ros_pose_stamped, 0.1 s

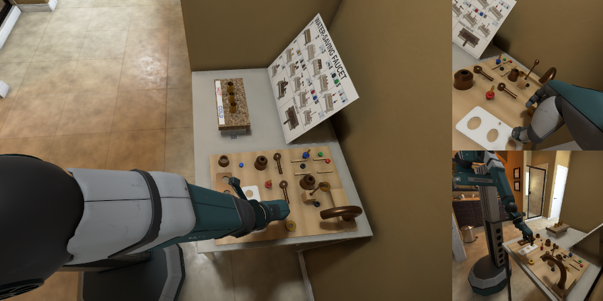R -32 656 100, -17 2 -98, 12 99 0, 31, tips 15 15 124, 15 79 125, 6 44 74. Base. Camera 89 484 772, -45 12 -88, 22 97 2
pose: {position: {x: -0.0323, y: 0.6563, z: 0.0997}, orientation: {x: -0.062, y: -0.994, z: -0.003, w: 0.087}}
gripper: {position: 0.0308}
thumb: {thumb_x: 0.0151, thumb_y: 0.0153, thumb_z: 0.1244}
index: {index_x: 0.0150, index_y: 0.0786, index_z: 0.1252}
middle: {middle_x: 0.0057, middle_y: 0.0437, middle_z: 0.0740}
base: {forward: 0.0000, left: 0.0000, turn_left: 0.000}

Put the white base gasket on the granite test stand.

pose: {position: {x: -0.0436, y: 0.6485, z: 0.0869}, orientation: {x: -0.055, y: -0.994, z: -0.002, w: 0.089}}
gripper: {position: 0.0311}
thumb: {thumb_x: 0.0153, thumb_y: 0.0150, thumb_z: 0.1244}
index: {index_x: 0.0150, index_y: 0.0791, index_z: 0.1254}
middle: {middle_x: 0.0056, middle_y: 0.0438, middle_z: 0.0740}
base: {forward: -0.0001, left: 0.0000, turn_left: 0.000}
